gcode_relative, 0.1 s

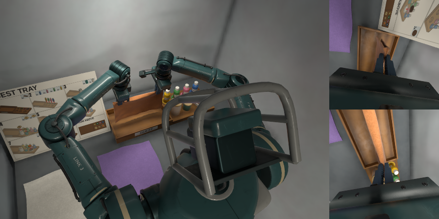R 562 -120 184, 22 -1 -98, 98 0 22, 5. L 562 68 185, 21 1 -98, 98 0 21, 6. Base. Camera -104 243 903, 57 -35 -74, -45 -89 8

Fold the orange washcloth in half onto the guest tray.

T1 G91 G1 X11.4 Y0.1 Z-0.2 A0.1 B-1.0 C0.0 S5.4
T2 G91 G1 X11.1 Y0.0 Z0.0 A-0.2 B-0.8 C0.0 S5.5
